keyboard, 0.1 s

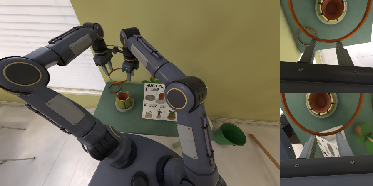R -55 393 427, -7 100 2, 35 0 94, 41. L -197 393 477, 7 100 -2, -34 0 -94, 40. Base. Camera 736, 0 80 61, 100 0 0

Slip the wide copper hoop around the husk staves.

R> f10 s2 x1 L> f10 s1 x1
